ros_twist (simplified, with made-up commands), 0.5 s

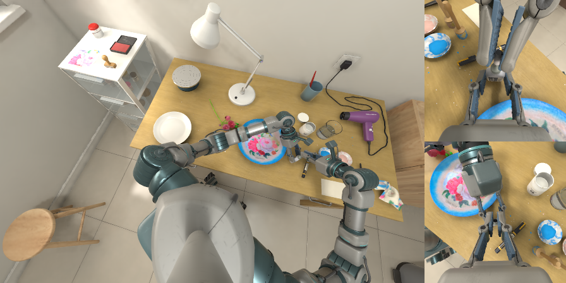R 535 -138 73, 28 58 -76, 90 -43 1, 7. L 539 -127 -6, -13 -73 -67, -98 17 0, 36. Base. Camera 101 36 738, 26 25 -93, 69 -72 0

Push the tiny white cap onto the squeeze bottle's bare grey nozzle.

right_twist: {linear: {x: 0.001, y: -0.002, z: 0.006}, angular: {x: -0.01, y: 0.02, z: 0.00}}
right_gripper: {position: 0.000}
left_twist: {linear: {x: 0.000, y: 0.000, z: 0.000}, angular: {x: 0.00, y: 0.00, z: 0.00}}
left_gripper: {position: 0.032}
cmd_vel: {linear: {x: 0.000, y: 0.000}, angular: {z: 0.000}}
